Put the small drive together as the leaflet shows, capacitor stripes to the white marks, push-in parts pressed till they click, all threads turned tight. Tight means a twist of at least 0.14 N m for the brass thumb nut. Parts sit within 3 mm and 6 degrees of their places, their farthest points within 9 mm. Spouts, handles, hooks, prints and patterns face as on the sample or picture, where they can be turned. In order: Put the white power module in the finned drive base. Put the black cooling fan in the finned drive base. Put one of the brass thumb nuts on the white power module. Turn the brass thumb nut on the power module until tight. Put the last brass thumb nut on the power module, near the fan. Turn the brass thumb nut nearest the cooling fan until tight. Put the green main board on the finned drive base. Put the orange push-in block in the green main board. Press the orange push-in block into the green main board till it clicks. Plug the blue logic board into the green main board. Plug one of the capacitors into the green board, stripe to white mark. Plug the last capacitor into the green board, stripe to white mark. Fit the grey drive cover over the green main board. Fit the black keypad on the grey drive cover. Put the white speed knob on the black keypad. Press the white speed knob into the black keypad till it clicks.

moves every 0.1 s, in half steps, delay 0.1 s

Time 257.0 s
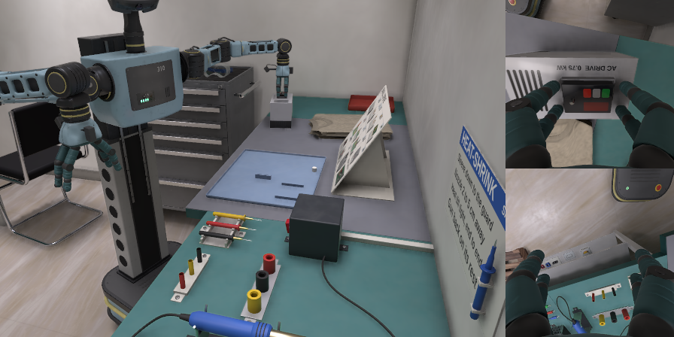C525 R400596455500600500561500580112t519434631i519566631m481566631r481434631e329551482 L534615721499600500513500599075t519545631i519454631m481454631r481545631e461560698

L499458492
L504444467
L509440436500500498500
L513450400
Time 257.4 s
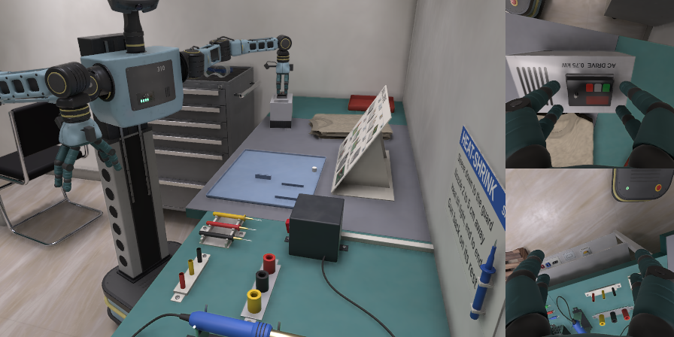C525 R400596455500600500561500580112t519434631i519566631m481566631r481434631e329551482 L534610720500600500513500599075t519545631i519454631m481454631r481545631e461559698

L515462378499500496500t500493500i500506500m500505500r500494500
L517478363499498496500t500487500i500512500m500511500r500488500
L520488355t500487500i500512500m500511500r500488500
L519498353497498496500t500488500i500512500m500512500r500488500
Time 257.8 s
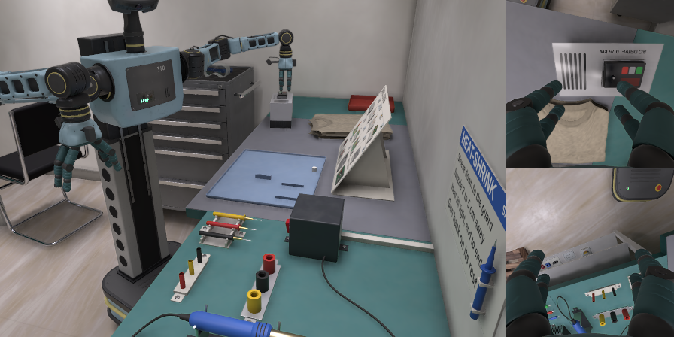C525 R400596455500600500561500580112t519434631i519566631m481566631r481434631e329551482 L537603700502600501512499599059t519537631i519461631m481461631r481538631e461558698

L521504352497498496500t500489500i500512500m500512500r500488500
L521510352t500495500i500510500m500511500r500493500e538514485
L519512353497498496500t500495500i500506500m500506500r500495500
L519516353497500496500t500499500i500502499m500502499r500498500
